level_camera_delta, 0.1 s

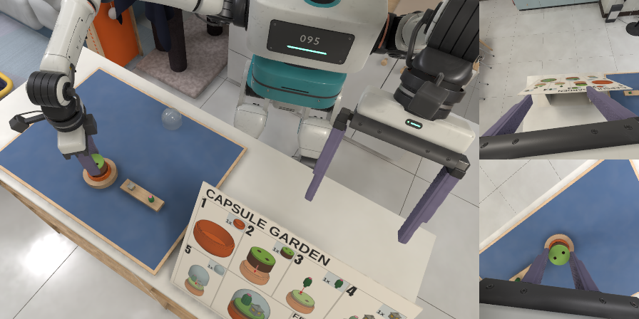R -318 762 436, 1 100 0, -26 0 97, 48. L 196 455 191, -22 87 -45, -90 0 44, 128. Base. Camera 843, 5 86 51, 100 -6 0

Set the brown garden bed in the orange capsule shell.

R501506500500500500490 L500500500 B500500500
